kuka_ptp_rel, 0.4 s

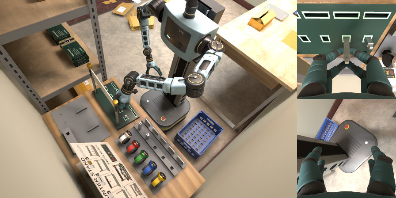R joints -23 52 -61 89 121 -8 7, 63 -168 562, 6 61 -79, 63 -64 -45, 112, tips 19 -66 131, 19 66 131, -19 66 131, -19 -66 131. L joints 94 27 -106 85 72 -63 -27, 604 97 927, 42 -2 -91, 5 100 0, 8, tips 19 12 130, 19 -12 129, -19 -4 128, -19 6 128. Torso joints 696. Base. Camera 860 562 1880, -39 -36 -85, -78 62 9

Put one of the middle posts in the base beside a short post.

L: PTP_REL {A1 -0.67, A2 -0.24, A3 -0.25, A4 -0.37, A5 -0.55, A6 0.56, A7 0.22}
L: GRIP(0.0)
L: SET_thumb({thumb_x -0.4, thumb_y 9.8, thumb_z 5.3})
L: SET_index({index_x 0.0, index_y -13.5, index_z 10.0})
L: SET_middle({middle_x 0.0, middle_y -11.3, middle_z 9.2})
L: SET_ring({ring_x 0.0, ring_y 11.4, ring_z 8.3})
